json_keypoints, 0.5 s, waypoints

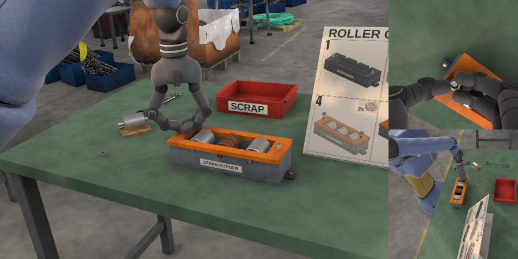R 618 -94 924, -1 0 -100, 73 -68 -1, 2, tips 0 -15 158, 15 11 160, -15 10 160. Base. Camera 63 -713 1306, 63 65 -42, 69 -72 -8
{"arm": {"points": [619.0, -94.0, 1044.0, 609.8, -86.2, 924.1, 626.1, -101.5, 924.0], "thumb": [0.0, -14.7, 158.1], "index": [15.2, 10.6, 160.2], "middle": [-15.2, 9.7, 159.6]}, "base": [0.0, 0.0, 0.000]}

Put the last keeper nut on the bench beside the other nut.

{"arm": {"points": [590.1, -65.2, 1064.0, 585.6, -56.1, 944.0, 594.8, -73.9, 944.0], "thumb": [0.0, -10.9, 156.6], "index": [15.2, 7.1, 159.0], "middle": [-15.2, 7.0, 158.4]}, "base": [0.1, 0.2, 0.000]}
